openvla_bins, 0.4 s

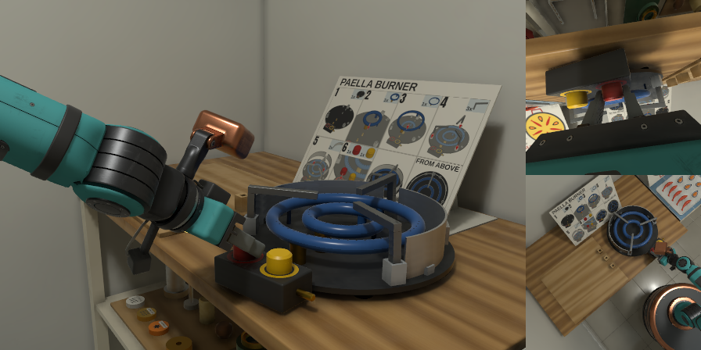R -25 97 691, 59 45 67, -68 -18 71, 33. Camera 327, 0 -97 -25

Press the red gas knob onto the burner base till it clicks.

128 128 128 128 128 128 129
